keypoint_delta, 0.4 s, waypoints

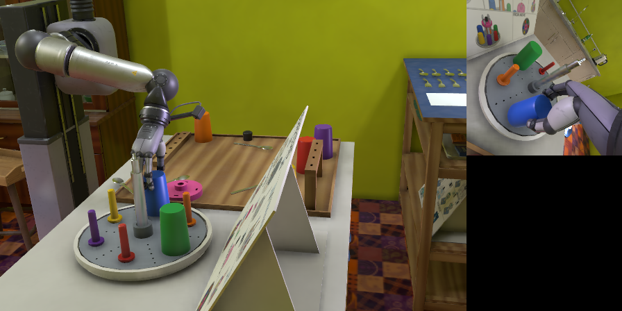R -185 434 988, -1 100 1, -34 1 -94, 41, tips 13 11 105, 20 65 105, 5 64 105, -9 36 47. Base. Camera 1336, -2 37 93, 100 4 0

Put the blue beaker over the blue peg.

R500504500496501486506501514t500509499i499494499m500496499r500500499 B500500500
